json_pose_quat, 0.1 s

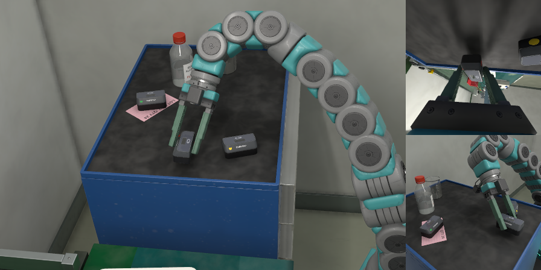R 534 204 895, -3 66 -75, -98 -17 -11, 47. Camera -107 965 1686, 48 -63 -61, -82 -56 -7
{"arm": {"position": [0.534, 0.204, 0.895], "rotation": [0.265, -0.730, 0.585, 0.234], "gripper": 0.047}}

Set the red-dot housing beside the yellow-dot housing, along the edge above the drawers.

{"arm": {"position": [0.532, 0.189, 0.895], "rotation": [0.269, -0.718, 0.600, 0.229], "gripper": 0.033}}
